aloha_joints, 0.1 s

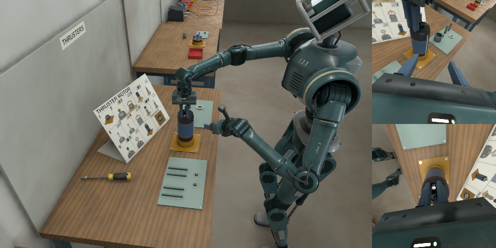R joints 83 -4 -88 38 -96 86 -51, 589 1 204, -1 0 -100, 100 5 -1, 15. L joints 10 31 -20 120 -119 59 -28, 445 77 215, 44 -75 -50, -87 -50 -1, 75. Torso joints 479. Base. Camera 489 1115 990, 7 -80 -60, -100 -8 0
[0.175, 0.534, -0.357, 2.086, -2.070, 1.033, -0.485, 0.69, 1.447, -0.078, -1.543, 0.656, -1.669, 1.499, -0.882, 0.13, 0.479, 0.000, 0.000, 0.000]

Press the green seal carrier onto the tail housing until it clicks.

[0.174, 0.534, -0.357, 2.087, -2.070, 1.032, -0.484, 0.69, 1.464, -0.070, -1.537, 0.672, -1.663, 1.517, -0.875, 0.13, 0.479, 0.000, 0.000, 0.000]
